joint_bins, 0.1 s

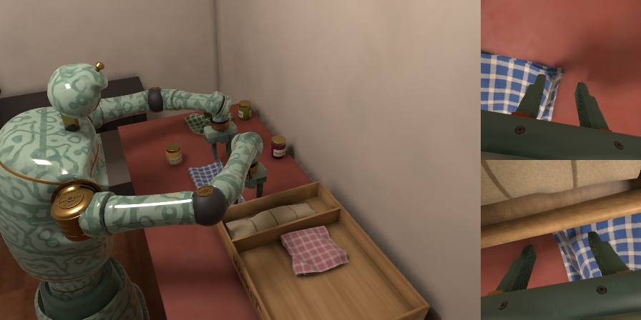R joints 113 28 -99 84 -116 104 113, 589 -143 40, 0 -2 -100, -100 -1 0, 70. L joints 96 23 -73 82 125 -127 12, 590 118 44, 1 -1 -100, 100 0 1, 40. Torso joints 197. Base. Camera 239 -1020 906, 28 75 -60, 93 -35 -1

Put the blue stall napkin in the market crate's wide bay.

132 127 129 129 129 132 126 163 133 130 127 128 134 125 130 93 128 128 128 128
